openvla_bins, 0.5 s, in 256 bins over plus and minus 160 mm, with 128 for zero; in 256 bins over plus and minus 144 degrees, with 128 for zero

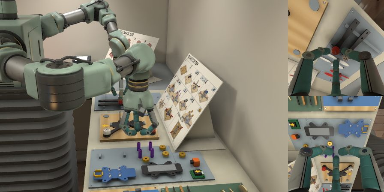R -19 116 913, -1 93 37, -92 -16 35, 14, tips 0 -16 133, 13 7 132, -12 7 133. L -114 -10 1395, -2 93 37, -95 -13 29, 35, tips 0 25 147, 22 -13 146, -22 -13 147. Base. Camera 572, 2 -93 -37

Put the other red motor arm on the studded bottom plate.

128 128 128 128 128 128 25 128 128 128 128 128 128 128 128 128 129 129 129 128 129 128 63 128 128 128 128 128 128 128 128 128 128 128 128
